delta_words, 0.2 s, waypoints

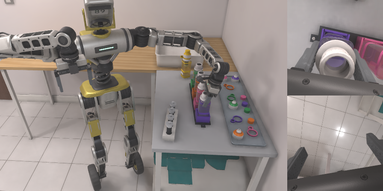R -287 539 838, 0 100 0, 91 0 41, 110. L 308 776 1028, -26 96 2, 8 0 100, 56. Base. Camera 903, -1 58 81, 100 2 0

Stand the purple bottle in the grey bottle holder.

R left 2 up 1 away 1 tipaway 0 L up 2 away 1 tipaway 0 close 9 B500500500
